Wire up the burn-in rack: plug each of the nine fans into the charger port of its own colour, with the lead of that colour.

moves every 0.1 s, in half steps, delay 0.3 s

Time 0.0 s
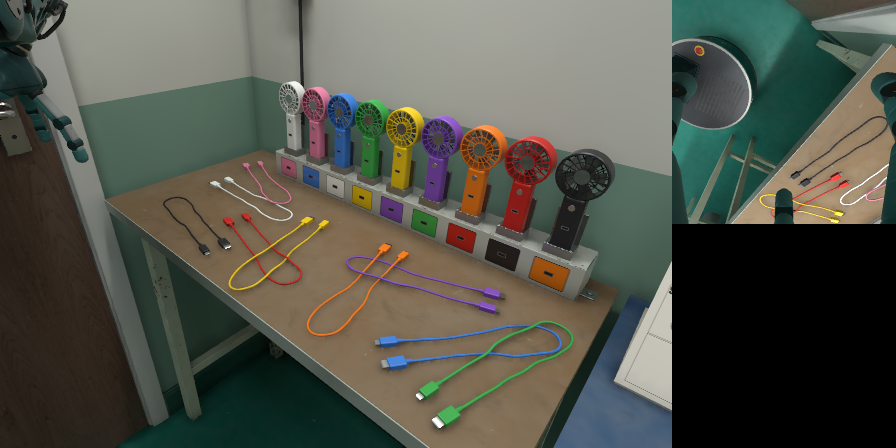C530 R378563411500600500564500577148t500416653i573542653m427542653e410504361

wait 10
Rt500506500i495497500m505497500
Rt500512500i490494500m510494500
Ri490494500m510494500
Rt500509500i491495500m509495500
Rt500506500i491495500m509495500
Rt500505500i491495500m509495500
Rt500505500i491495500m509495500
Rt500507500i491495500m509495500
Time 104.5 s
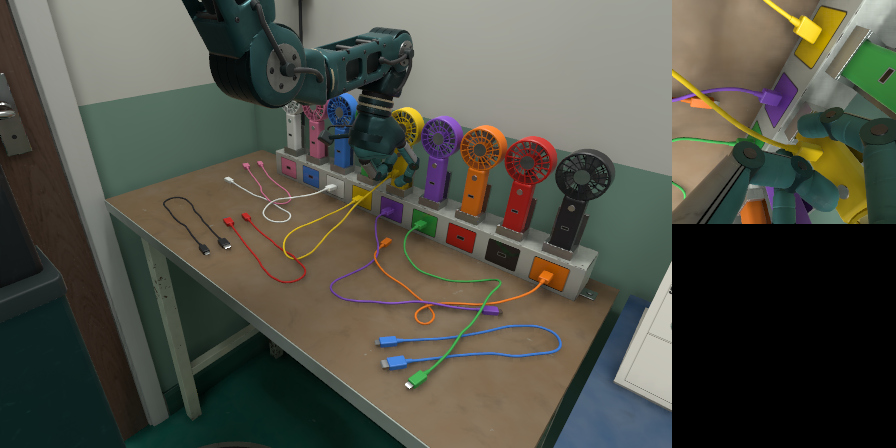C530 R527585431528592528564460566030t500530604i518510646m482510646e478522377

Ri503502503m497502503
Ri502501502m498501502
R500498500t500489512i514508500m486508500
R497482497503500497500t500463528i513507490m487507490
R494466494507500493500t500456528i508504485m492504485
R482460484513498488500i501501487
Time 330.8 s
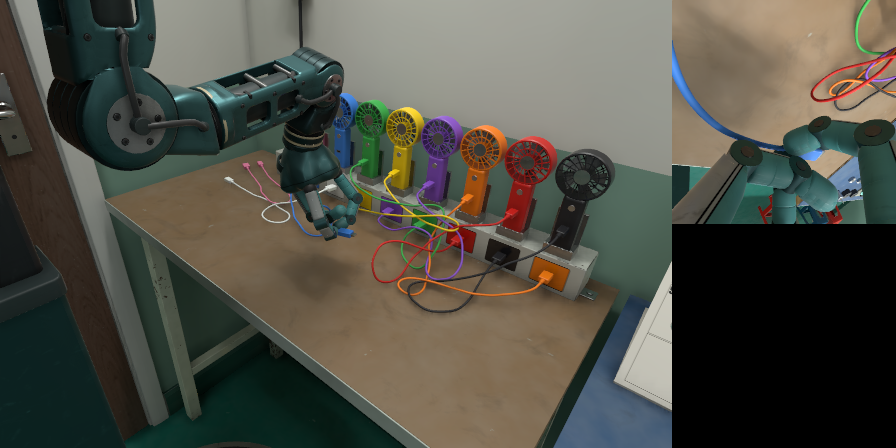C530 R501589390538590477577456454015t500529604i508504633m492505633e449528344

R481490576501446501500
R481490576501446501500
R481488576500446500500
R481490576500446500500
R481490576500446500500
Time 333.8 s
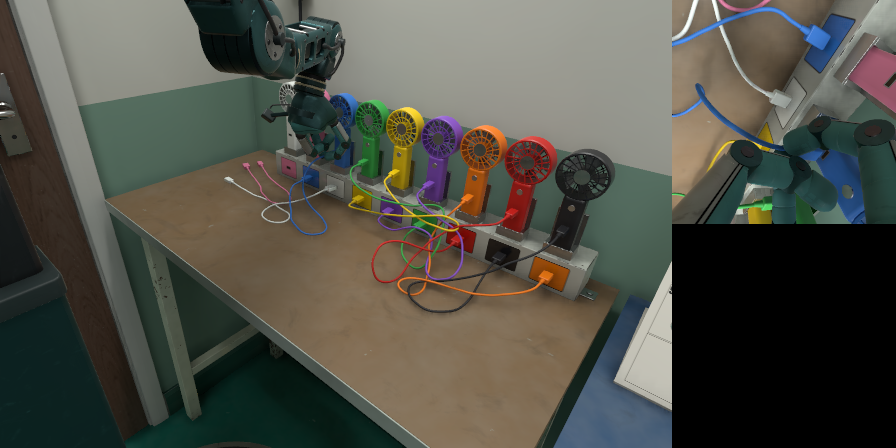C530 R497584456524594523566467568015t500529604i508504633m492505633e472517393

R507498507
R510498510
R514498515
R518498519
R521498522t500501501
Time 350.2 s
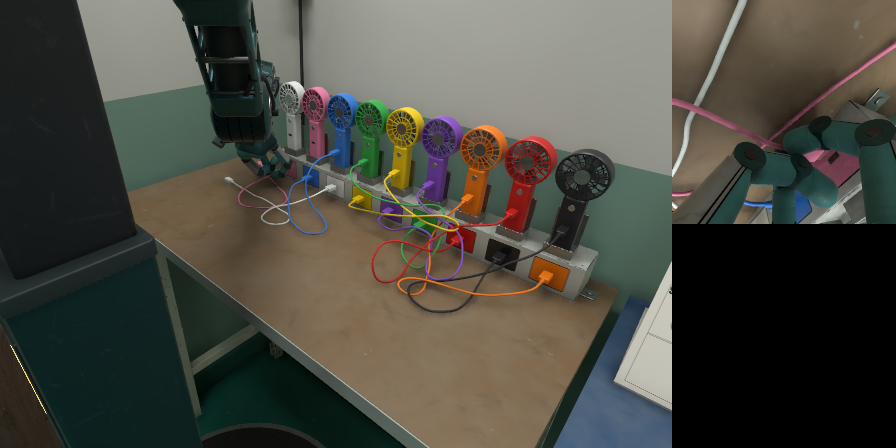C530 R465605479526593525564464568015t500530607i508505632m492505632e465546410

R506500506
R504500504
R504500504
R506500506
R507498507
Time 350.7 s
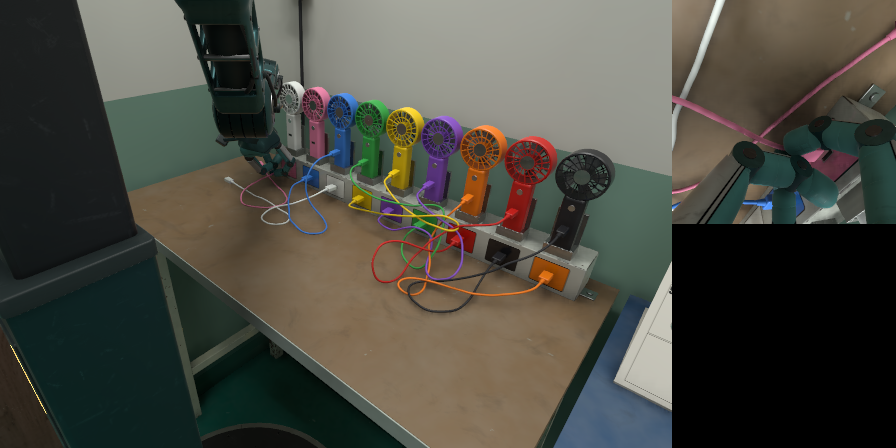C530 R466605481526593525564464568015t500530607i508505632m492505632e466545412

R510498510
R515498516
R519500520
R521500522t500499498
R521498522503502500500t500499499
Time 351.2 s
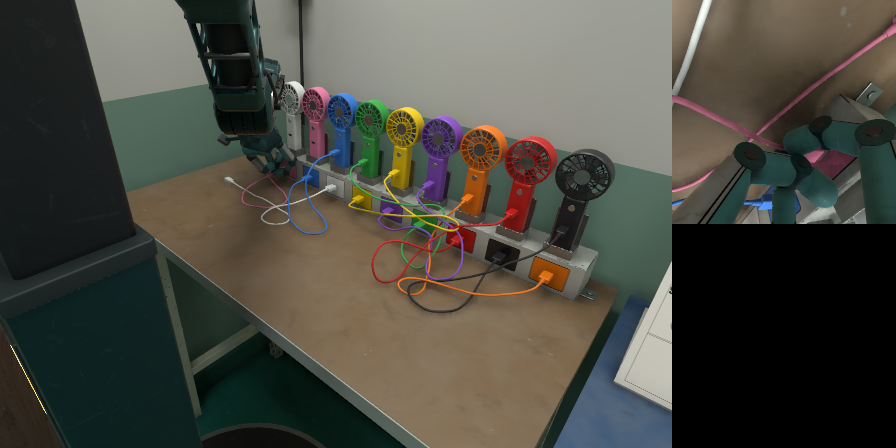C530 R467605481526593525564464568015t500530607i508505632m492505632e466544413

R514498515
R507498507t500500501
R500498500
R500498497
R499498499
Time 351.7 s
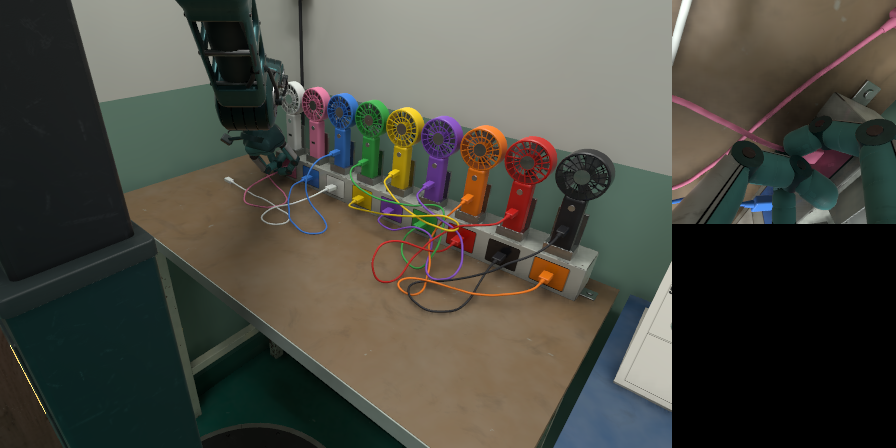C530 R468605483526593525564464568015t500529606i508505631m492505631e467543415

hold
R501498499
Rt500500498i505503507m494503507
Ri515508510m485508510
Rt500500499
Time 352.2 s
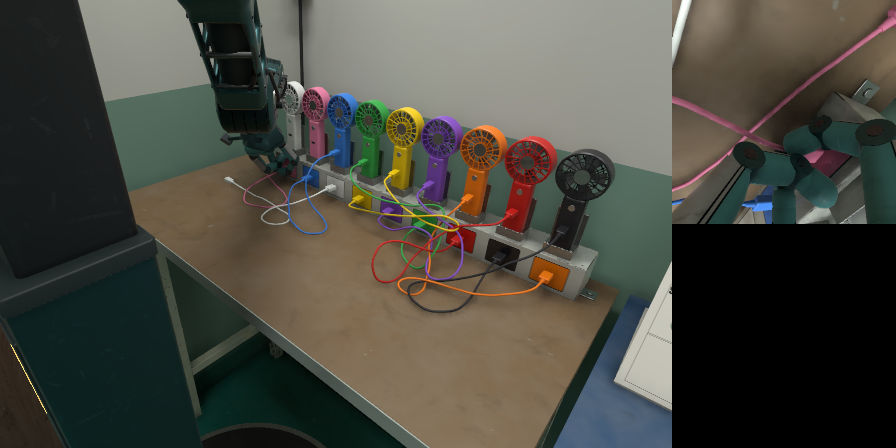C530 R468605483526593525564464568015t500529607i508505632m492505631e467543414

Rt500500501i516509509m484509509
Ri510506507m494504506
Ri497498504m505497504
Rt500500501i492495503m508495503
Ri492495503m508495503
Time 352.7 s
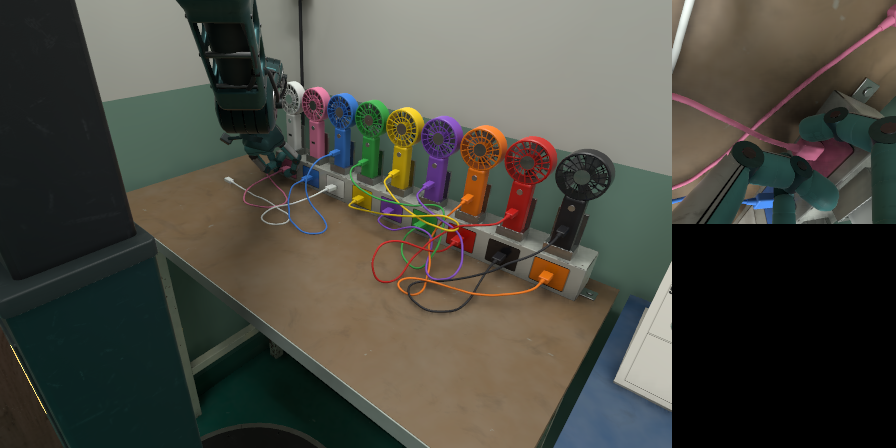C530 R468605482526593526564464568036t500529605i521512641m478512641e467544414

Ri494497503m505497503
Ri498499503m501499503
Ri501500504m498501504
hold
Rm498501503
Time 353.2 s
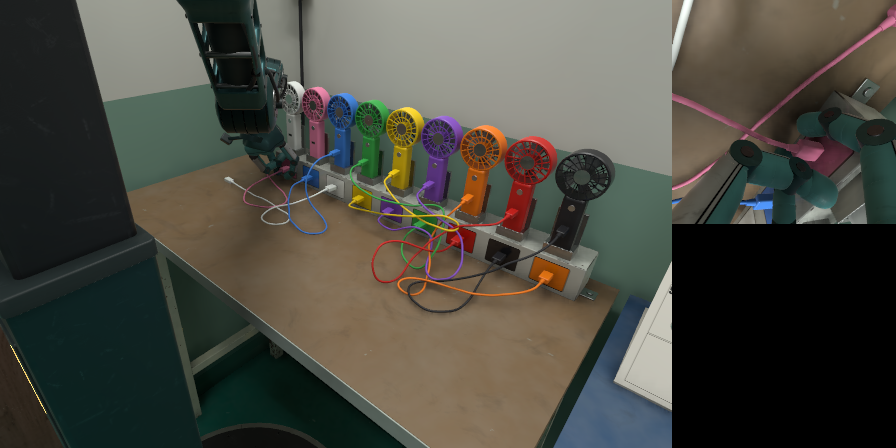C530 R468605482526593525564464568029t500530607i518510648m483510648e467544414

R499496499t500489511i513508499m486508499
R497482497t500463527i512507489m488507489
R496468496501500499500t500457528i508505484m492504484
R492466491509500492500i502501487m499501487
R483472485517500483500i495497493m505497493
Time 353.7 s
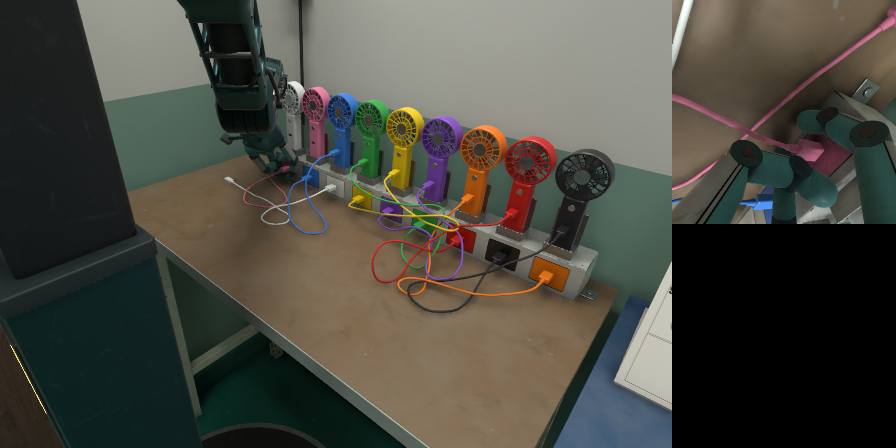C530 R468604482526593525564464568033t500528609i520512652m480512652e467544414

R470470474526496475500i492495498m508495498
R457466463530490471500i489494499m511494499
R446472463527476477500i490494500m510494500
R438484473519462485500t500503498i499499498m501499498
R449496496509452495500t500508495i493496494m506496494
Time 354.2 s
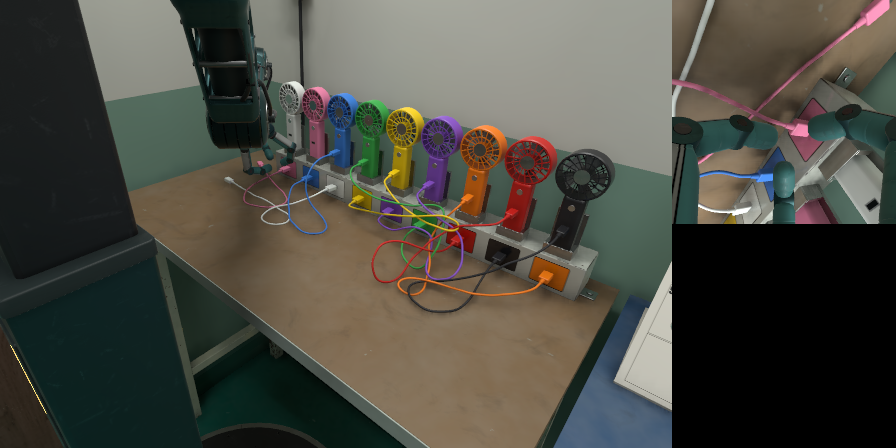C530 R465597479535587536559450563030t500485637i524514637m476514636e463549405

R466504519499448501500t500499500i497498500m503498500
R485508536493448504500t500501498i492496497m508496497
R496510551490448504500t500495503i502501504m498501504
R508510564487450504500t500499501i500500501m499500501
R517508570483452502500t500497502i502501503m498501503
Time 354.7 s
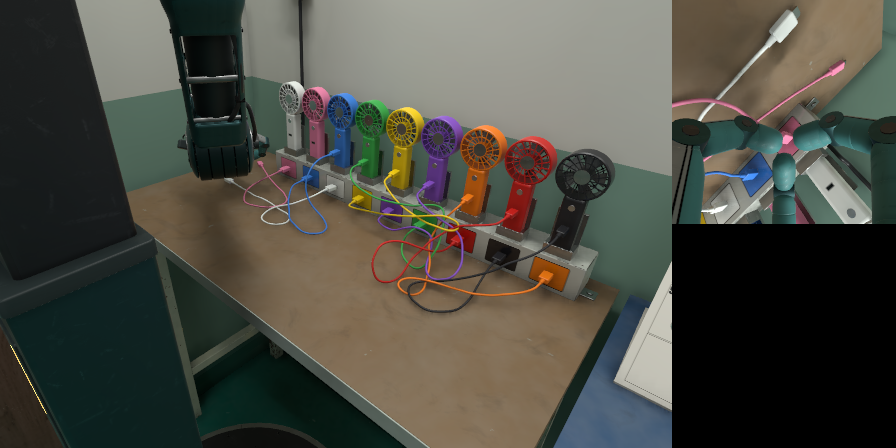C530 R452592476527576559530435570011t500490634i514508633m486508633e460554393

R518504563484460501500
R518504551487470501500t500499501
R515502536492480500500
R511500523494488500500
hold
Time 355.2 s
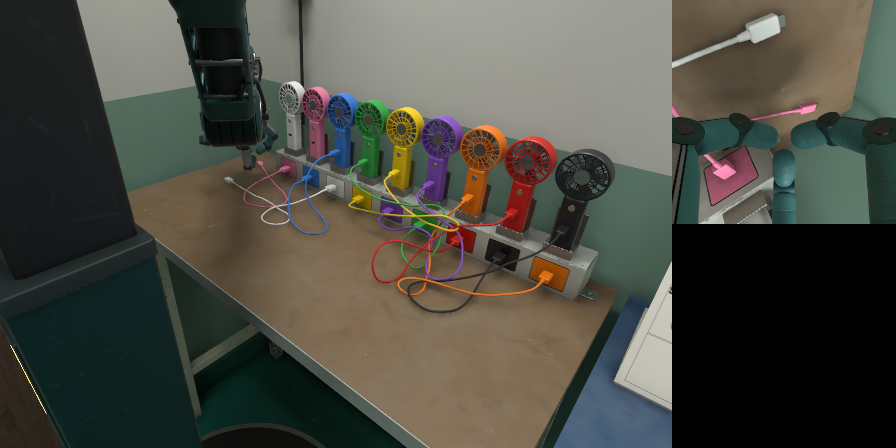C530 R453595491499584555498445584014t500485636i513508636m486508636e462546410

R501500501500498500500
R500500500
hold
Rt500503507
Rt500510506
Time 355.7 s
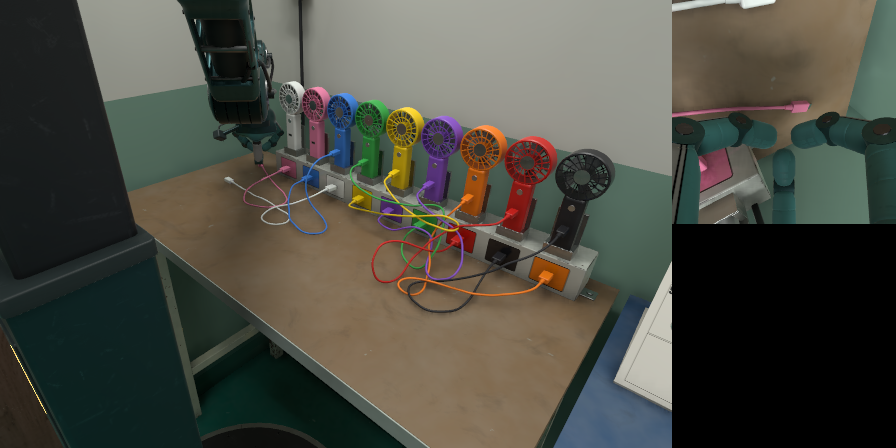C530 R455596497494586550490449586014t500485637i513508637m487508636e463541417

Rt500517497
Rt500523484
Rt500523482
Rt500520481
Rt500518482
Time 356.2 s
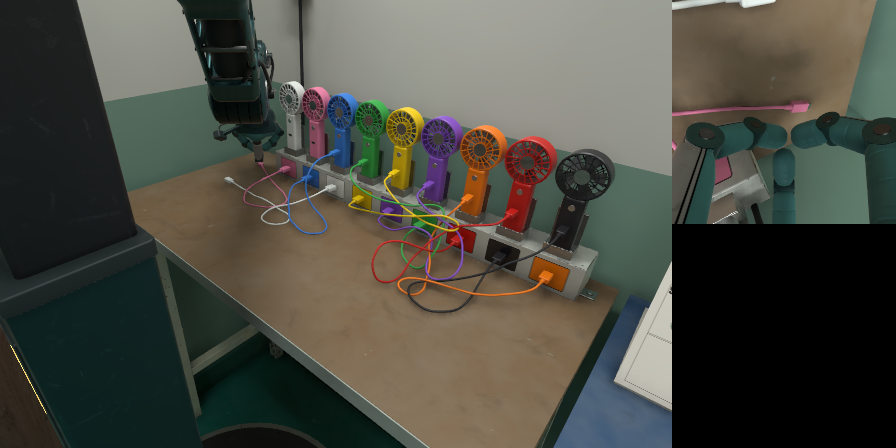C530 R455595497494586551489449585006t500497639i513508637m487508636e463541417

Rt500515482
hold
hold
R500506506
R500512511500498500500
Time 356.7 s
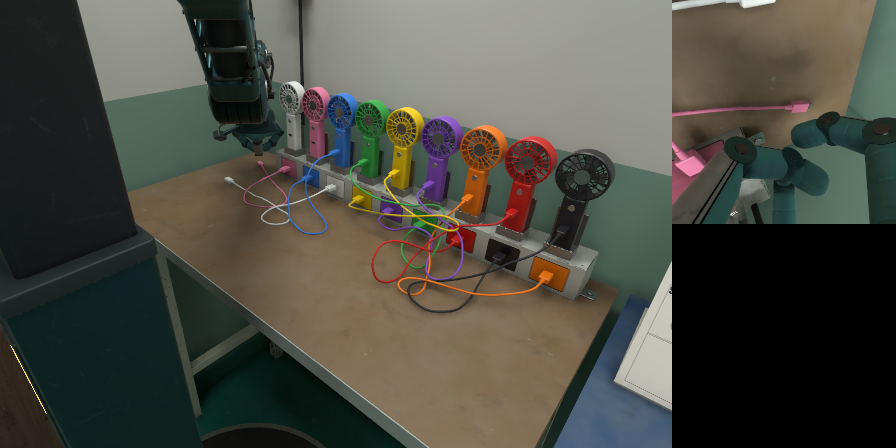C530 R455595497494586551489449585022t500527611i513508637m487508637e463541417

R500520517500496500500
R499528523500496500500
R499534525500496500500t500499499
R499538525t500499498
R501534518500498500500
